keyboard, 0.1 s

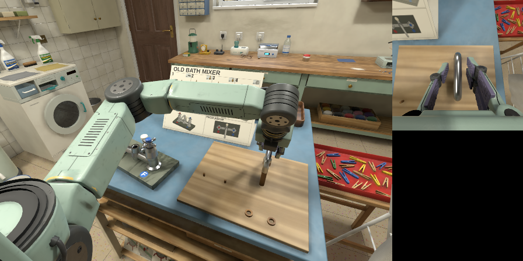R 219 390 472, 22 85 48, 90 0 -43, 39. Base. Camera 508, -2 56 83, 100 4 0

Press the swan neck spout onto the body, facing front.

> f2
